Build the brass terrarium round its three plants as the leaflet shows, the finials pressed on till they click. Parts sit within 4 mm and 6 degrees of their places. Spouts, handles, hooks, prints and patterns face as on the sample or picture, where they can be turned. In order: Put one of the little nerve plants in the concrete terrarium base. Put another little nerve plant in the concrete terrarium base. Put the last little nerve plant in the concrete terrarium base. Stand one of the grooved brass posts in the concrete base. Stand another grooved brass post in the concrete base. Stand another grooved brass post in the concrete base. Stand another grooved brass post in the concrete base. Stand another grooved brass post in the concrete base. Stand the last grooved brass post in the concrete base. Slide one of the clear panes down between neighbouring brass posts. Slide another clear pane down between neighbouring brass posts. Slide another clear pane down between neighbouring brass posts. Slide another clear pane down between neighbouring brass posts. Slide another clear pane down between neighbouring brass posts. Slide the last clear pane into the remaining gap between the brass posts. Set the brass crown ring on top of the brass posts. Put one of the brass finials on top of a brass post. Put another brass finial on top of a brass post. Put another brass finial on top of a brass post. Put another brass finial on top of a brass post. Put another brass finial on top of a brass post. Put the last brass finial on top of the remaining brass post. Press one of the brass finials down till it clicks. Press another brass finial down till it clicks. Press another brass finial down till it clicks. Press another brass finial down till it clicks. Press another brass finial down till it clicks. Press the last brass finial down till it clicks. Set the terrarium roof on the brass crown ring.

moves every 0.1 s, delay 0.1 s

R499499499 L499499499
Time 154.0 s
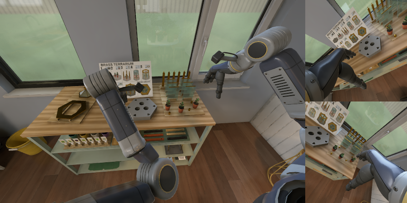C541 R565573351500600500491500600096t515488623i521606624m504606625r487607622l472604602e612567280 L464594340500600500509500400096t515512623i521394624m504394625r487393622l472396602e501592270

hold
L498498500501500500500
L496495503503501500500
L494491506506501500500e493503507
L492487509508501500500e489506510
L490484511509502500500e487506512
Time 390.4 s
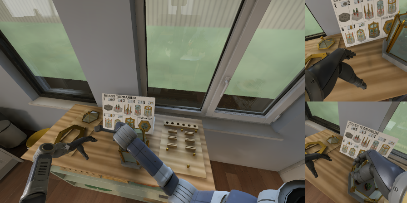C541 R447639331456590502503499600020t515529624i524564625m506564625r490540566l479539560e526631263 L399679334545589498495500400096t515512623i521394624m504394625r487393622l472396602e408628241

R499506498500503501500
R500503499
R501501499500501500500
hold
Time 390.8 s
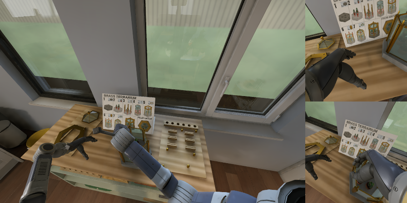C541 R446641331455589503506499600020t515529624i524564625m506564625r490540566l479539560e527631262 L399679334545589498495500400096t515512623i521394624m504394625r487393622l472396602e408628241

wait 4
L502498499
hold
hold
hold
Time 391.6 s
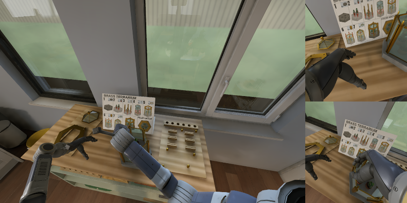C541 R446641331455589503506499600020t515529624i524564625m506564625r490540566l479539560e526631262 L400679334545589498495500400096t515512623i521394624m504394625r487393622l472396602e408628241

B500502499
B501506498
B502513496
B503521494
B503528491
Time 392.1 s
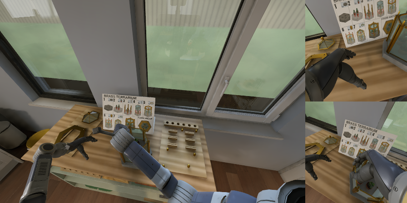C541 R445641331455589503506499600020t515529624i524564625m506564625r490540566l479539560e523631262 L399678334545589498495500400096t515512623i521394624m504394625r487393622l472396602e405628241

B504534489
B505539487
B506544486
R501500499 B507549484
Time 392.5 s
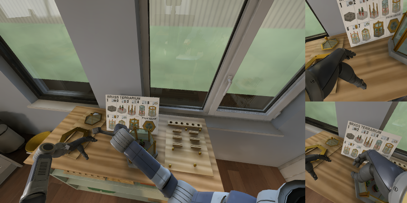C541 R446641331455589504506499600020t515529624i524564625m506564625r490540566l479539560e524631262 L399678334545589498495500400096t515512623i521394624m504394625r487393622l472396602e405628242

B508553483
B508556481
B508559481
B509561480
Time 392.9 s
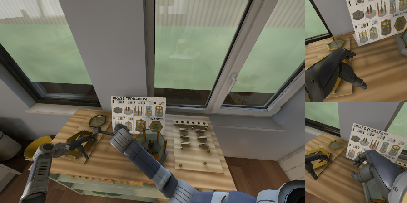C541 R446641331455589503506499600020t515529624i524564625m506564625r490540566l479539560e523631262 L399679334545589498495500400096t515512623i521394624m504394625r487393622l472396602e405628241

B509562480
B509562480
B508561480
B508559480
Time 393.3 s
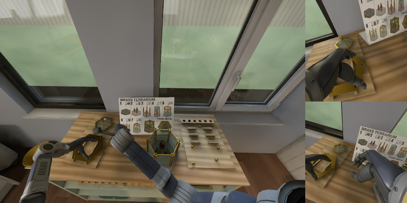C541 R446641331455589503506499600020t515529624i524564625m506564625r490540566l479539560e524631262 L400679334546589498495500400096t515512623i521394624m504394625r487393622l472396602e405628242

B508557481
B508555483
B507551484
B506546485
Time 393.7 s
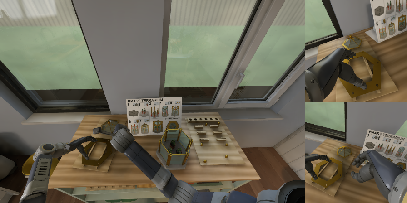C541 R446641331455589504506499600020t515529624i524564625m506564625r490540566l479539560e524631262 L400679334545589498495500400096t515512623i521394624m504394625r487393622l472396602e406628241

B506541486
B505536488
B504529491
B503523493
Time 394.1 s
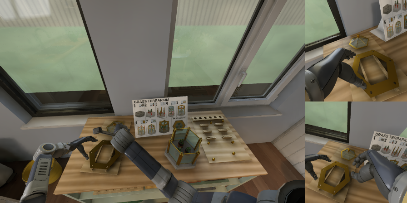C541 R447641331455589503506499600020t515529624i524564625m506564625r490540566l479539560e526631262 L400679334546589498495500400096t515512623i521394624m504394625r487393622l472396602e408628241

B502516495
B501509497
hold
hold
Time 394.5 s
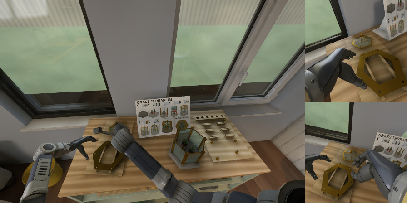C541 R447641331455589503506499600020t515529624i524564625m506564625r490540566l479539560e528631262 L400679334546589498495500400096t515512623i521394624m504394625r487393622l472396602e409628240

hold
hold
L499500499
hold
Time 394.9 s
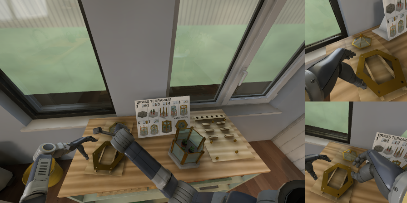C541 R446641331455589503506499600020t515529624i524564625m506564625r490540566l479539560e526631262 L399678334545589498495500400096t515512623i521394624m504394625r487393622l472396602e408628241

hold
hold
hold
hold
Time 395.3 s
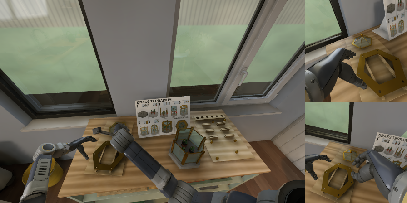C541 R446641331455589503506499600020t515529624i524564625m506564625r490540566l479539560e527631262 L400679334546589498495500400096t515512623i521394624m504394625r487393622l472396602e408628241

hold
Li499500500m500513500r500505501
Li497500500m500539491r500528499l501515506
Li495500500m501556468r501560478l505546502
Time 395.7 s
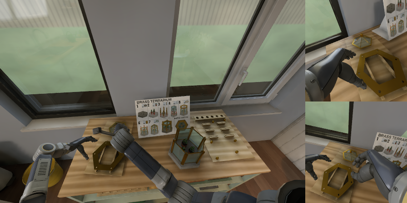C541 R446641331455589503506499600020t515529624i524564625m506564625r490540566l479539560e526631262 L400679333546589498495500400096t515512623i520394624m504402625r488397622l472396603e408628241

Li495500500m502545454r502558452l507563477
Lm502522461r504533448l506546454
Ll503517460
Ll501500479
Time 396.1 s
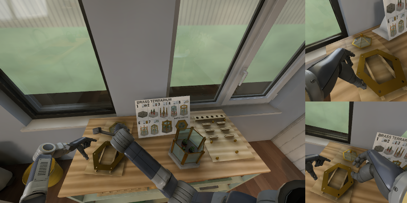C541 R446641331455589503506499600020t515529624i524564625m506564625r490540566l479539560e526631262 L400679333545589498495500400072t515512623i515395624m506456578r490461572l479463572e408628241

Lm500500498r500499497
Ri500501500
Rt500493502i500510502m500494495 Ll500500498
Rt500479503i497524503m499482480
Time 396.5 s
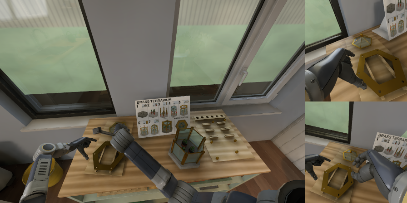C541 R446641331455589503506499600021t515529624i524565625m506564625r490540566l479539560e526631262 L400679333545589498495500400072t515512623i515395624m506456575r490460566l479461561e408628241

Rt500467500i495534500m500479463
Rt501467497i493530496m500486461
Ri494517495m501497475
Rm501500489
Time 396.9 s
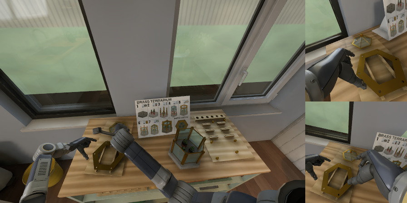C541 R446641331455589503506499600063t515494625i518602625m506542583r490540566l479539560e526631262 L400679333545589498495500400072t515512623i515395624m506456574r490460566l478461560e408628241

Rt500497499m500500495
Rm500501496
Rt500504501i500499500m500501497 Lt500496501i500505502
R501500499t500510503i500495502m500501498l500500499 L501500499
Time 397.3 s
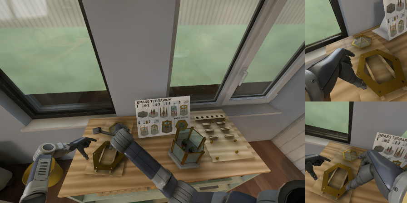C541 R446641331455589503506499600069t516488623i515601625m506543575r490540566l479539560e526631262 L400679333545589498495500400072t515512623i515395624m506456574r490460566l478461560e408628241

R501503499t500504501i499500500l501500500 L501501499t500496501
R501509499t500508502i500497501m500500499l500500499 L502504499
R502515499t499512502i500490502m500500497r500500497l500501498 L502507498
R502523498t500517502i501484502l501500497 L503509498t500499500
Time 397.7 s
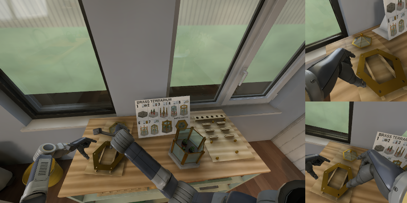C541 R446644331455589503506499600058t516497626i515597626m506544574r490540566l479539559e528632261 L400680333545589498495500400065t515508624i515400625m506456574r490460566l478461560e409628241

R502530498t500514501m500500497r500500497l501501497 L503510499
R502539499i500493500m500500497r500500497 L503510499
R503545499t499483497i499517497m500500503r500500502l500500502 L502508499
R503548499r500501503l500500502 L501505498
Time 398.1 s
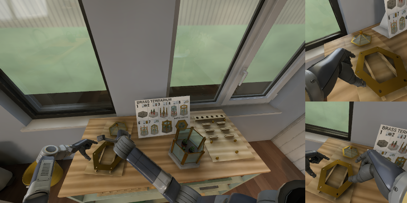C541 R446659331455589503506499600036t515512627i515582628m506544570r490540562l479540556e532634258 L400685333546589498495500400064t515507624i515400625m506456574r490460566l478461560e409628241

R503547499500500501500m500500504 L501502499
R502542498t500494499r500500502l500500502
R502534498
R502525498500499500500
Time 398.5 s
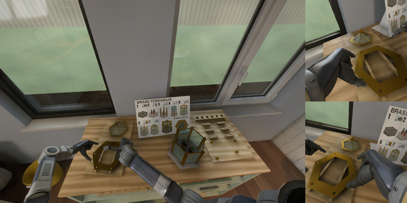C541 R447677331455589503506500600063t514494624i515600625m506544574r490541565l479540558e533635256 L401686333546589498495500400064t515507624i515400625m506456574r490460566l478461560e410628242

R502518499
R502510500
R501504499
hold
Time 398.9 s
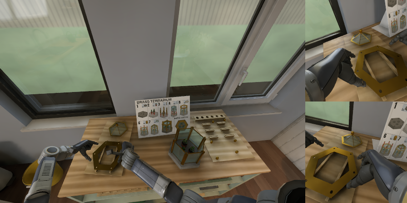C541 R447686330455589502505500600064t515493624i515600625m506544574r491540566l479540559e533635256 L400686333545589498495500400064t515507624i515400625m506456574r490460566l478461560e410628242

hold
hold
R501504499 L501504498
R501510499 L501510498
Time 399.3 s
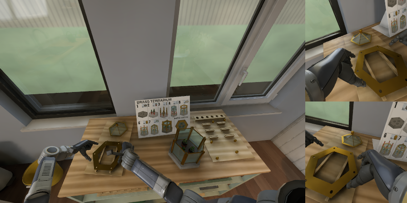C541 R447687330455589503505500600064t515493624i515600625m506544574r491540566l479540559e533635256 L400687333545589498495500400064t515507624i515400625m506456574r490460566l478461560e410628242

R501513500 L501513498
R501514500 L501514498
R501513499 L501513499
R501511499 L501511499
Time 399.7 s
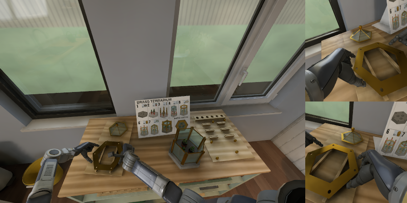C541 R447693330455589502505500600064t515493624i515600625m506544574r491540566l479540559e533634256 L400693333546589498495500400064t515507624i515400625m506456574r490460566l478461560e410628243

R501506499 L501506499
hold
hold
R501499499500501501500t500504500i500495500 Lt500495500i500503500
Rt500512500i500487500 Lt500487500i500510500
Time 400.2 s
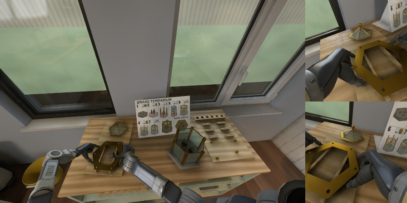C541 R447695330455589503505500600064t515493624i515600625m506544574r491540566l479540559e532634257 L400695333545589498495500400064t515507624i515400625m506456574r490460566l478461560e410628244

Lt500488500i500511500
Rt500510500i500490500 Lt500489500i500510500
Rt501504500 Lt500494500i500504500
R501499499500500500500t501505500 Lt500495500i500504500
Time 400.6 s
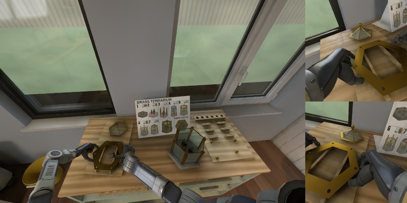C541 R447695330454589503506500600045t514505624i514587625m506544574r491540566l479540559e532634257 L400695333545589498495500400045t514494624i515411626m506456574r490460566l478461560e410628244

Lt501496500i500504500
Rt501504500
Rt501501500 Li501505500
Rt501506500i501494500m500500499r500500499l500500499 Lt502496500i501504500m500500499
Rt502510500i502489500m500500497r500500497l500500497 Lt502491500i501508500m500500497r500500498l501499498
Rt502511500 Lt502488500i501510500r500500497
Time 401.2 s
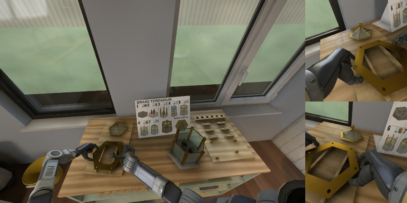C541 R448695330455589503506500600039t513509624i515582625m506544573r491540565l479540558e532634256 L400695333545589498495500400041t513491624i514414625m506456573r490459565l479461559e410628244

Rt502511499i501490499m500500497r500500497l501500497 L502498499t502488500i501510500m500500497r500500497l501500497
Rt502507500i500496500m500500497r499500497l501501498 Li501509500m500500497r500500497l501500498
R500498499t502502500i501500500m500500497l500501498 L502498499t502498500i501504500m500500497r500500497l500500498
R500494499t502499500i500502500m500500497r500501498l500501498 L502495499t502502500i501501500m500500497r500500497l500500498
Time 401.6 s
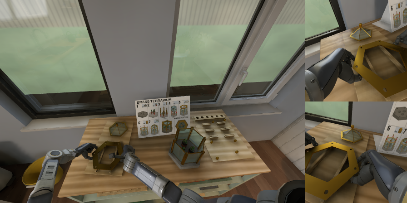C541 R448695330455589503506500600030t513516624i515578625m506544569r490540561l479540555e532634256 L400695333545589498495500400029t514483624i515422625m506456569r490460562l479460556e410628244

R500489499t502498500i500502500r500501499l500500499 L502490499t502503500i501499500m500500497r500499498l500499498
R502482499t502498500i500502500m500500501r500501501l500499501 L504482499t501502500i500498500m500500499l500499499
R505476500m500500502r500500502l500499502 L507476499t501502500i500498500m500500502r500499501l500500501
R513469500500499500500t502498500i500502500m500500503 L514469499t501502500r500500502
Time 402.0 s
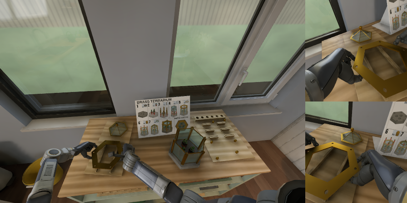C541 R448688330454589503506500600033t513513624i515580625m506544569r490541561l478540555e534635255 L401688333545589498495500400033t514486624i515420625m506456568r490459560l478460554e411629241

R521465501r500500502l501500502 L522465499i500499500m500500503r500500503l501501502e507505487
R529465501m500500502 L530465499500499500500e510506487
R535467502500499500500 L536467499t501501500m500500502r500500502l500500502
R539470502r500499501l500500501 L539470499500499500500
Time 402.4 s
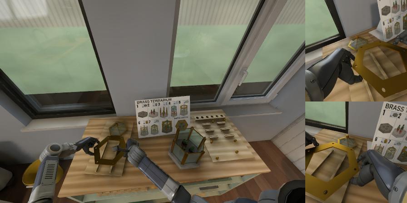C541 R458676331454589502505500600036t513512624i515581625m506544571r490541563l479540557e539637252 L411676333545589498496500400035t514487624i514418625m506456570r490459563l479460556e414631237

R541473502500498500500m500500501 L540473500500499500500i501500500l500500501
R542475502 L542476500500499500500m500500501
R543477502499499500500 L543477500500499500500
R544478502499499500500 L544478499500499500500r500501501
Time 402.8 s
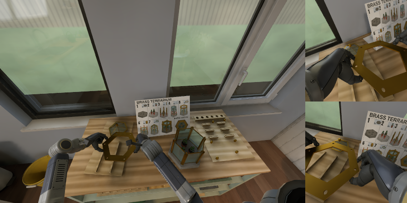C541 R477663332454589501503500600036t513511624i515581625m506544572r490540564l479540558e547638244 L430663333545589499498500400036t514488624i515418625m506456572r490459564l479460558e423635234

R545479502500498500500r500500501 L545480499500499500500
R545481502m500500501 L545481499500499500500e508502500
R545482502500498500500 L545481499500499500500e504501501
R545482502 L545482500500498499500e503501504
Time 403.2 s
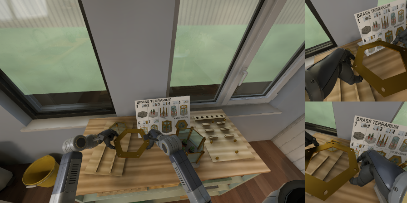C541 R493656333454589500501500600036t513511624i515582625m506544573r490540565l479540558e549638240 L447656333545590500500500400036t514488624i515417625m506456572r490460565l479460558e427636234

R546483502500499500500 L545483500e501500507
R546484502499498500500 L545484499501499500500e498499510
R546484502 L545484499501499500500l500500501e496498513
R546484502500498500500 L545485499500499500500
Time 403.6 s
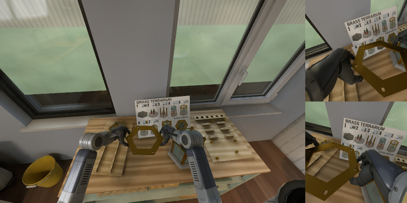C541 R513649335454589499498501600036t513511624i515582625m506544573r490540565l479540558e549638239 L466649333545589501502500400036t514488624i515417625m506456572r490460565l479460558e428636236

R546485502 L546485499500499500500
R546486502500499500500 L546486500500498500500
R546487502499498500500 L546487500
R546488502 L546488499500498499500
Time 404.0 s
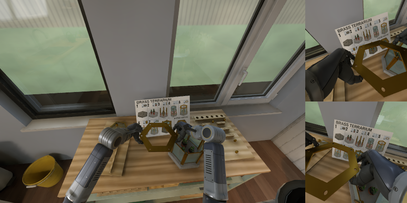C541 R535643336454589498496501600036t513511624i515582625m506544573r490540565l479540558e547638247 L488642334544590502505500400036t514488624i515417625m506456572r490460565l478460559e425633250

R547489502500498500500 L546489499e504489535
R547490501 L547490499500499500500e508487537
R547492501500498500500 L547492499500499500500m500500501e515487536
R547495501 L547495499501498499500e520488532
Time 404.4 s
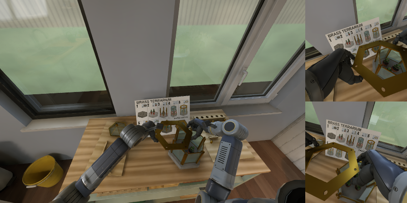C541 R555639337454589497493500600036t513511624i515582625m506544573r490540565l479540558e549636258 L509638333544590502507499400036t514488624i515417625m506456572r490460565l478460559e430628265

R547499502499498499500 L547499499e523488528
R544506501 L543506499500499500500e524489522
R538514501500499500500 L538513499500499500500e523492514
R525520500500499500500 L525519498e515498504
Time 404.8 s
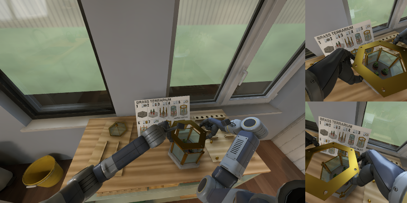C541 R572640338454589495492501600036t513511624i515582625m506544573r490540565l479540558e553633266 L525640333544590503509499400036t514488624i515417625m506456573r490460565l478460559e437624273

R513522499 L513521498e506502497
R504518498 L503518498e502504496
R500512498 L499511498e500503496
L499505499e500501498
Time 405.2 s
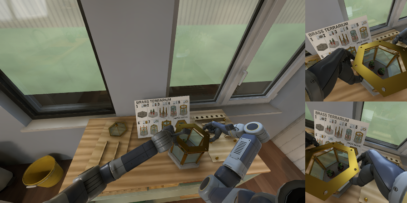C541 R578649338454589495491501600036t513511624i515582625m506544573r490540565l479540558e555633267 L531649333544590503509499400036t514488624i515417625m506456573r490460565l478460559e441624273

R499501498 Le500499500
hold
R499499499
hold
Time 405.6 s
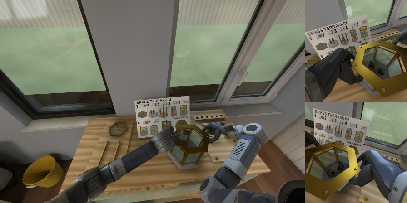C541 R578650338454589495491501600036t513511624i515582625m506544573r490540565l479540558e555633266 L531650333544590504509499400036t514488624i515417625m506456573r490460565l478460559e441625273

hold
hold
R498501500501500500500 L498502499502499500500
R498503501503499500500 L498504499503499500500
R498505501504498500500 L498506499504499500500
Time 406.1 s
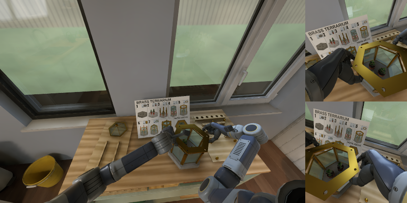C541 R578651339454589496490500600036t513511624i515582625m506544573r490540565l479540558e555633266 L531651334544589505510501401036t514488624i515417625m506456573r490460565l478460559e441625272

R498506502504499499500 L498507500504498499500
R498506502504499499500 L498507499504498499500
R498505501 L499506499
R498504500501500500500 L499505499502500500500
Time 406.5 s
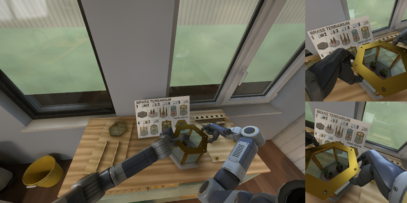C541 R577654340455589500488494599036t513511624i515582625m506544573r490540565l479540558e554634264 L530654334545589511513506401036t514488624i515417625m506456573r490460565l478460559e440628269

R498503499 L499504499501500500500
R499503499 L499504499
R499504499 L499503499
R499504499 L499504499
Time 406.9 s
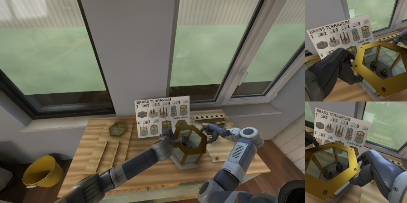C541 R577656340455589500488494599036t513511624i515582625m506544573r490540565l479540558e554634263 L530656334545589512513507401036t514488624i515417625m506456573r490460565l478460559e440628268

R499504499 L499504499
R499503498 L499503498
R499502498 L499502498
R499501499 L499501499
